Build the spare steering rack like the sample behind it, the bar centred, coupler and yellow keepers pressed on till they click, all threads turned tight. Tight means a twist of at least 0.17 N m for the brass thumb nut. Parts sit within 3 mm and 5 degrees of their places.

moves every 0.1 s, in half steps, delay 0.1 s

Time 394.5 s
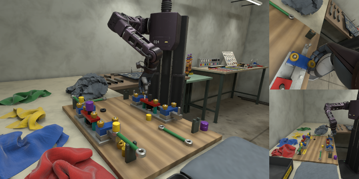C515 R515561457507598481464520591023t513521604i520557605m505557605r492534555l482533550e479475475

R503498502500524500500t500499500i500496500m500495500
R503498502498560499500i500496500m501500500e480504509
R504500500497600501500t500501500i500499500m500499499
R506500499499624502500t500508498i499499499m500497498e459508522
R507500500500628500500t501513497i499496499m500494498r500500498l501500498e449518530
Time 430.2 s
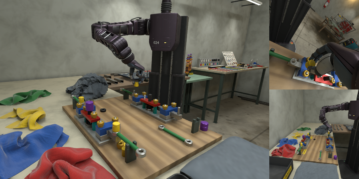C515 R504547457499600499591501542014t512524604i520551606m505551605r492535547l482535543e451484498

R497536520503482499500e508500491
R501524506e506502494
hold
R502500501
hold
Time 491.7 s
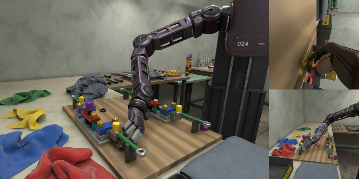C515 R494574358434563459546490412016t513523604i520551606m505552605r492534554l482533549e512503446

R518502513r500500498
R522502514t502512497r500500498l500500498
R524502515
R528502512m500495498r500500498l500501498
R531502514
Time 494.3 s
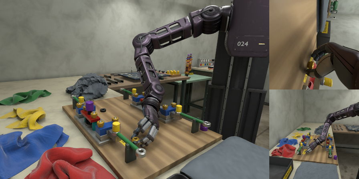C515 R506575365434563459546491412034t512516605i520564605m505562605r492534553l482533548e512502450

R503472499
R503444499l500500501
R500410500
R503394499
R503408499
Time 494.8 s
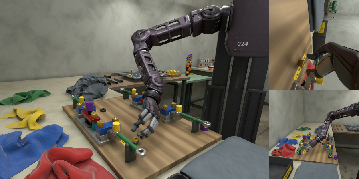C515 R506565365434563459545491411033t512516605i520562605m505562605r492534555l482533550e510496453

R503438499
R501456498
R501460498
R504460498e496472507
R503458499e494462499
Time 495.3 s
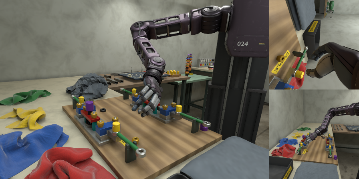C515 R506549365434564459546491412033t512516605i520562605m505562605r492534555l482533550e509487458

R501460498e493454493
R501464498e492450490
R501466498e493450489
R500474500e495464492
Re498484496
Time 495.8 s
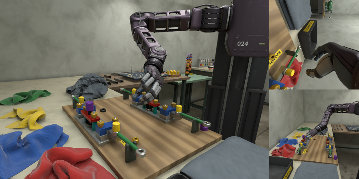C515 R506540365434563459546490412033t512516605i520562605m505562605r492534555l482533550e507476456

hold
hold
hold
hold
R504494493498498496500
R510488480493494489500
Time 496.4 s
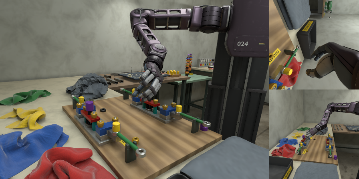C515 R506538365434563459546490411033t512516605i520562605m505562605r492534555l482533550e507474455

R518478467486488480500
R527472456484480469500
R531468453488474462500
R535468458496470457500
R532472470506470456500
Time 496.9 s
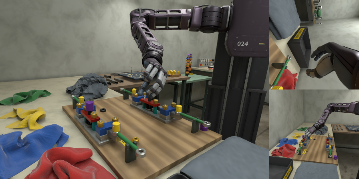C515 R512533355457572445553471421033t512516605i520562605m505562605r492534555l482533550e507474454

R523480486520474456500
R510490504534482460500
R494498517545492464500
R477506530552504473500e499482486
R463508538555514480500
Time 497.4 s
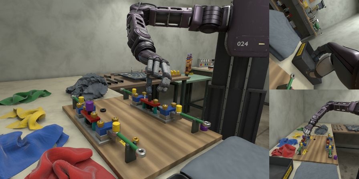C515 R515531354491590457555468423033t512516605i520562605m505562605r492534555l482533550e506468449

R454510545553524486500e496530510
R458504538544524489500
R464506532535524496500
R480500518523516497500
R493498507
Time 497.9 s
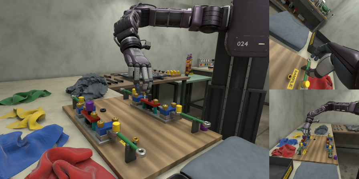C515 R506533364500600495539496408033t512516605i520562605m505562605r492534555l482533550e506470449

hold
hold
R503520502
R504544500
R503570499
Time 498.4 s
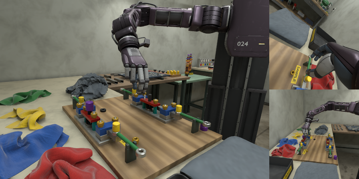C515 R505534366500600500536500407033t512516605i520562605m505562605r492534555l482533550e506470448

R503584499
R502588501
R502586501
R502584501
R503580499e504538470
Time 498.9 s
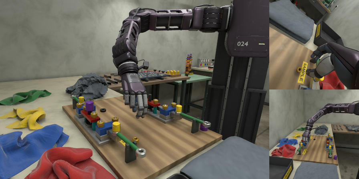C515 R505554366500600500536500407033t512516605i520562605m505562605r492534555l482533550e506477442

R503570499
R502558501
R502534501
hold
hold
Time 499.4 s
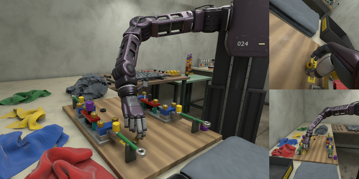C515 R504570366500600500536500407033t512516605i520562605m505562605r492534555l482533550e508486437

hold
hold
R499514497
R499526494502500501500
R500524496
hold
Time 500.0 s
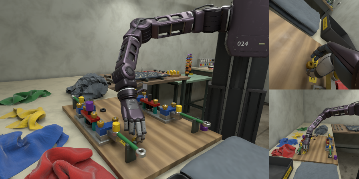C515 R504573365500600500536500407033t512516605i520562605m505562605r492534555l482533550e508488436

hold
R502498501
hold
Rt500505500i500494500m500495500
hold
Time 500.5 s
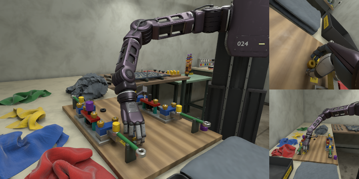C515 R504574365500600500536501407033t512516605i520562605m505562605r492534555l482533550e508489435

Rt500505500i500494500
Rt500505500i500494500m500495500
Rt500504500i500494500
Rt500504500i500494500m500495500
Rt500499500i500497500m500495500
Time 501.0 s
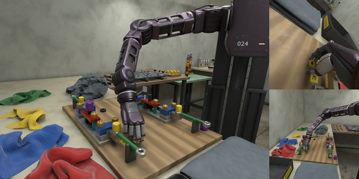C515 R504574365500600501536501407018t512523605i520553606m505554605r492534555l482533550e508489435

Ri499499499m501495500
Rt501504499i499496499m501500500
Rt501512498i499495499m500499499r500500499l500500499
Rt501515496i499493498m499498498r500500497l500500498
Rm499496498l501500498
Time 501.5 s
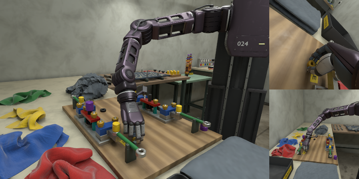C515 R504574365500600500536501407015t513524605i520551606m505552605r492534555l482533550e508489435

R503486499i499492498m500495498l501500498
R503464499m500494498r500500498l501500498
R502434501t501512497r500500498
R502412501i498491497r500500498l500500498e490446527
R502410501t501513497r500500498l500500498e492446528
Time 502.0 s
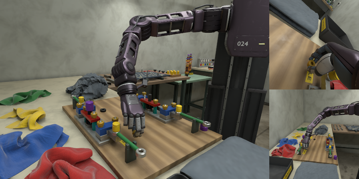C515 R504566365500600500536500407014t512525604i521551606m505552605r492534551l483533546e507484437

R504426500t502514496r500500498e495460523
R504454500t502516495m500494497r500500498l500500498e498476518
R503478499r500501498l500501498
Ri498491497
Rt502516495
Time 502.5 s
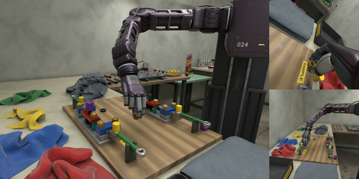C515 R504553365500600500536501407014t512525605i521551606m505552605r492535548l482534543e506476441

Rr500501499l500501499
hold
B502507500
B505520500
B509534500
B512546501
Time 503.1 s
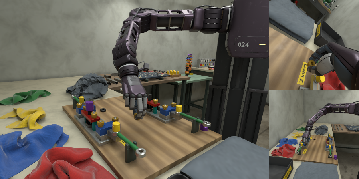C515 R507553362500600500536500407014t512525605i520551606m505552605r492536547l482535542e512476436

B514555501
R503500499 B515559500
B515559500
B514556500
B512548501
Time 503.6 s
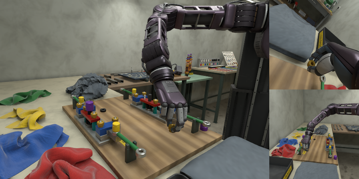C515 R530553344500600501536501407014t512525605i520551606m505552605r492536547l482535542e532476421

B510537501
B506525500
B503511500
hold
hold
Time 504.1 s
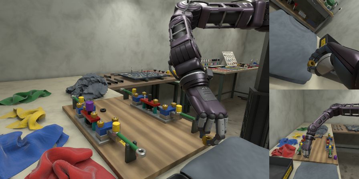C515 R545553332499600501536501407014t512525605i520551606m505552605r492536547l482535542e546476410

hold
hold
hold
hold
hold
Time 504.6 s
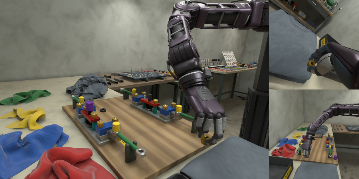C515 R544553333500600500536501407014t512525605i520551606m505552605r492536547l482535542e546476410

hold
Rt503516495
hold
R503498502
R497494520500502500500
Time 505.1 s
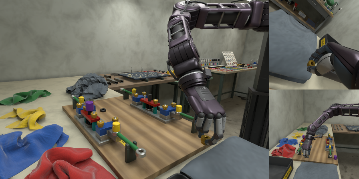C515 R544553333500600500536501407014t513525605i520551606m505551605r492536547l482535542e546476410

R489490545500506500500
R481488577500512500500
R474488604500516500500
R469490619501518498500
R467490627501518498500
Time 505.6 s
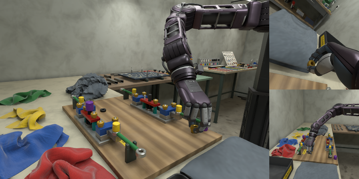C515 R540551346500600500530500405014t513525605i520551606m505551605r492536547l482535542e547476424

R468490626501518498500
R469490624501518498500
R466492625501518498500
R466492625501518498500
R467492623500518500500
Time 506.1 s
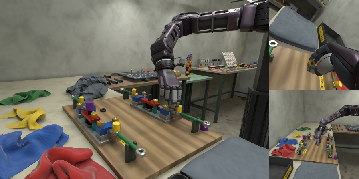C515 R531549378501600500514500401014t513525605i520551606m505551605r492536547l482535542e557479452

R467490623500518500500
R466490625501518498500
R465492626501518498500
R464492624501518498500
R465492622501518498500
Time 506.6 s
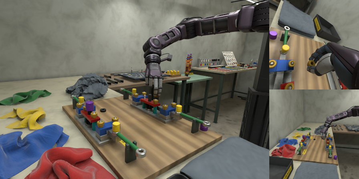C515 R523547409502600500499500400014t513525605i520551606m505551605r492536547l482535542e570481468

R468502614501518498500
R472514603500516500500e517526510
R481528570502510501500e509530501
R490536536
R498528508503502499500
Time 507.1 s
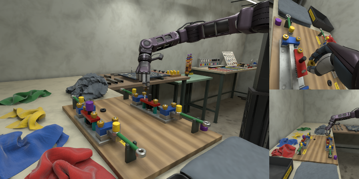C515 R515549436503600499485499401014t513525605i520551606m505551605r492536547l482535542e576485473

hold
hold
hold
R501498498
hold
R500500496
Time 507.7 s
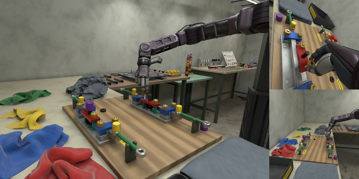C515 R515553437503600500485500401014t513525605i520551606m505551605r492536547l482535542e576487472

R499504494498500499500t501516495i498490496m500495498
R499508494497500498500
R499508497
R501508498
R502506497
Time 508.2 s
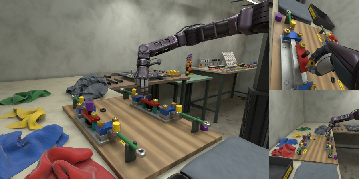C515 R514554437504600498485499401014t512525605i520550606m505552605r492536547l482535542e575489471

R502506497
hold
R501502498
hold
hold
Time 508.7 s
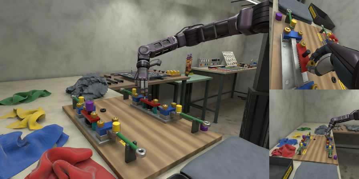C515 R514556437504600498485499401014t512525605i520550606m505552605r492536547l482535542e575489471

hold
hold
R502500497
hold
R500498496
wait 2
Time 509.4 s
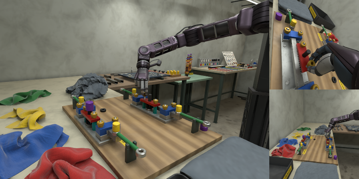C515 R514556437504600498485499401014t512525605i520550606m505552605r492536547l482535542e575489471

R502498497
hold
hold
Re504524498
Re509538496
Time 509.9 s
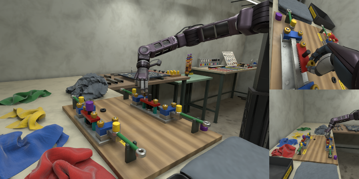C515 R514556437504600498485499401014t512525605i520550606m505552605r492536547l482535542e575489471

Re513548494
R502502497e510538492
R500510496e499524490
R499514494e495514490
R499516494t503516495i498491497
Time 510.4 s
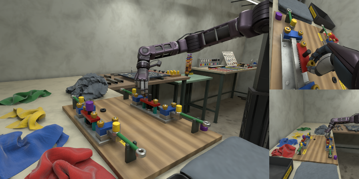C515 R514557436504600498485499401014t512524605i520550606m505552605r492536547l482535542e577498470

R499512497500514500500
R499508497500548500500
R499502497500580500500
R498502499500598500500
R498502499500596500500
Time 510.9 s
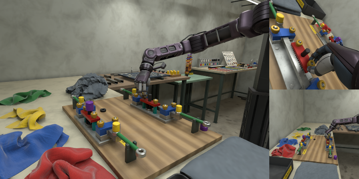C515 R514559437504600497443500418014t513524605i520550606m505551604r492536547l482535542e585497476

R500502500499586502500e518446528
R501502498499576502500e513462517
R502502497499576502500
R502502497500584500500
R501502498499594502500e520562491
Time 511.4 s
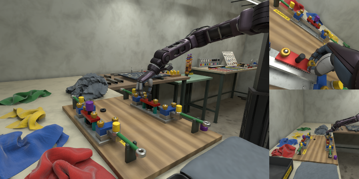C515 R514559437501600495406500465014t512524605i520550606m505551604r492536547l482535542e588490480

R501502498499600502500e497548482
R501502498499602502500e473530474
R501502498500600500500e446498469
R501502498500600500500e424472463
R501500498500600500500e400430453
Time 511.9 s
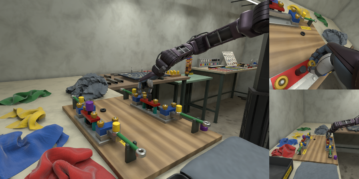C515 R514559437497600495411500546014t512524605i520550606m505551605r492536547l482535542e586500476

R501500498502584501500e401416447
R501502498503548499500e435438460
hold
hold
hold
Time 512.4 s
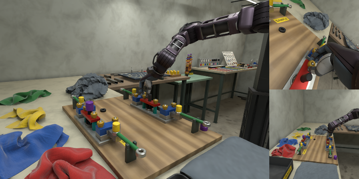C515 R514559437495600497441499581014t511524604i520550606m505552605r492536547l482535542e570486467

R501502498500496500500t503510498i499495499m500497500
R501502498501486498500t500501500i500499500m500499500e497482501
R499500497502450492500t500498500i500502500m500502500e503450511
R499498494504412486500t500496500i500504500m500504500
R500496496501390487500t500496500i500508500m500506500r500500501l500500501
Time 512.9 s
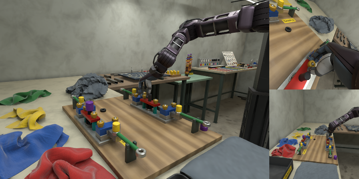C515 R514559437499600497425501566017t511522605i520551606m505553605r492536547l482535542e570482468

R502496497499386490500t501497500m500505500r500499503l500499503
R502496497499386490500t501500500m500503500l500498505
R500498496501390491500i499501499r500499505l500499503
R498498496500418496500
R498498496499448497500l500500501
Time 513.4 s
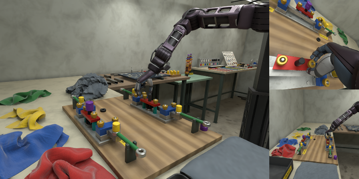C515 R514559437510600503403510478026t512520605i520558605m505558605r492534552l482533547e573469471

R502498497499464497500r500500502
R502498497502468497500l500500501
R502500497503470499500r500499502l501499503
R502502497501470498500
R502502497501470498500
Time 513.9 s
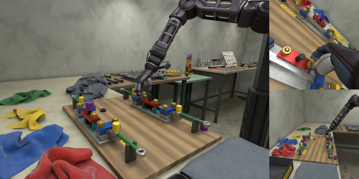C515 R514558436510599506414512450026t512520605i519558605m505558605r492534555l482533549e564457460

R502502497503452495500e466494441
R502500497505424496500
R508502498509400494500t500502499
R508500498510388495500
R507500497509410496500t500502499
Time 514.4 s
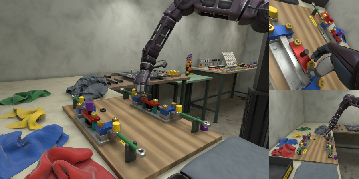C515 R514559436507599516457517411026t513520605i519558605m505558605r492533555l482532550e556456446

R506500499506450499500
Rt500501500
R503498499
hold
Rt500504500i500496500m500495500
R501498498500502500500
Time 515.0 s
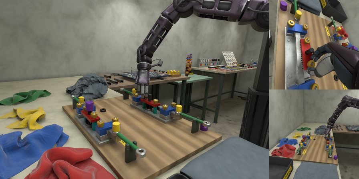C515 R514559436502598520487520403025t513521604i519558605m505558605r492533555l482532550e554459444

R501498498500506500500t500499500m500495500
R502498497500512500500i500496500m500495500
R500500496500522500500i500496500m500495500
R498500499500554500500m500495500
R497498501500588500500i500496500m500501500
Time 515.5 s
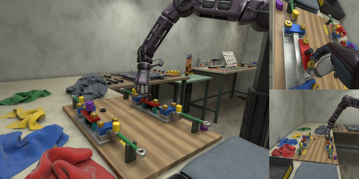C515 R514559436504598520479520404019t513520604i520552605m505551606r492533555l482532550e554458444

R498498503500610500500t500501500i500501500m500499499
R498498503500614500500t501508499i500498499m500496498l500501499
R498500503500612500500t501513497i499496498m500493497r500500498l500500498
R501500503501614498500t502516496i499493498m499492497e529508555
R502500504501612498500i499494498r500500497l501500498e528522557
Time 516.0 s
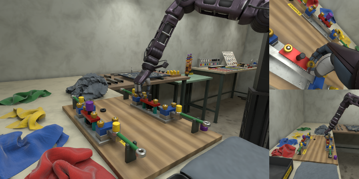C515 R514559436517598509414520454016t512521604i520551605m506550605r492533555l482533549e558453448

R503500502502612501500i499494498m499492497l501500498
R503498502502612501500r500500498
R503498502502614501500i499493498r500500498l500500498
R503500502501614498500r500500498l500500498
R504500500501614498500
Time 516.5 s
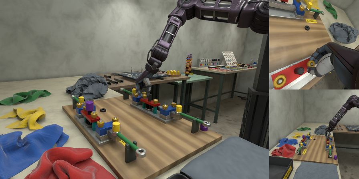C515 R514559437518598490413521544015t513522604i520551605m505550605r492533551l483533546e562458457

R504500500500612500500t501514496r500500498l500501498
R506500499502612501500
R506500499502614501500
R505500496501606498500r499501499l500501499
R503500495500570500500
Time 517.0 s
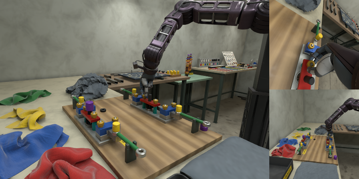C515 R515559438503598480488521597015t512522604i520550605m505550605r492533549l482534544e557465452

R500498496500530500500
hold
R499500497r500501499l500501499
hold
R499500497500496500500t501507498i499496499m500496498
R499500497500492500500t500501500i500500501m500499500r500499501l500499501
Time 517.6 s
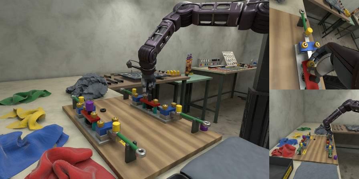C515 R515559438497598480519520596015t512523604i520550605m505550605r492535547l482535543e556467450

R498500496499468502500t500498500i500502500m500502500
R498498496499430502500t500496500i500504500m500504500
R496498495499398502500t500496500m500504500
R496498495499386502500t500499500
R498500496500384500500t500501500e519476523
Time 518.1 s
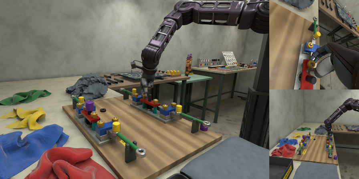C515 R514559437505598480479521595023t512519604i520554606m505554606r492534548l482534544e557464452

R500500496500386500500
R500498496500386500500i500502500m500502500r500500501
R500498496500386500500i500503500m500503500r500500503l501499502
R500498496499386502500l501498503
R501500494499384502500r500500505l500499504
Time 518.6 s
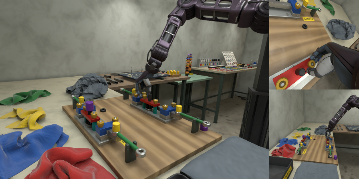C515 R514559437520598493409521535024t512520604i520557606m505557606r492533549l482534544e561458456

R501498494499392502500l500500503
R501498494500402500500l500500502
R501498494500410500500m501500499r500500502
R504500493500404500500l500500501
R508500495498394499500l500500501
